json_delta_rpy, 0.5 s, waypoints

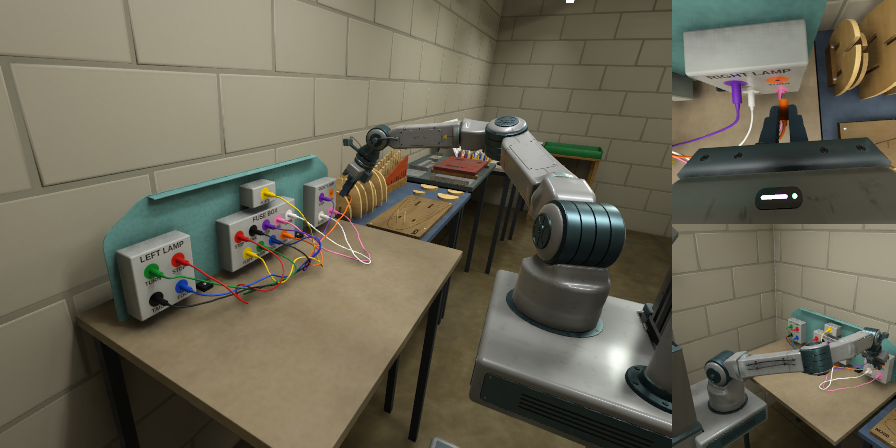R 682 -341 138, 49 -2 -87, -6 -100 -1, 12. Base. Camera 173 723 492, 42 -83 -37, -88 -46 4

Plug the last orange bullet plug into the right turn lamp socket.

{"arm": {"position": {"x": 3.3, "y": 6.4, "z": -2.5}, "rotation": {"roll": -0.2, "pitch": 0.0, "yaw": 0.0}, "grip": 0.00}, "base": {"forward": -0.1, "left": 0.0, "turn_left": 0.0}}
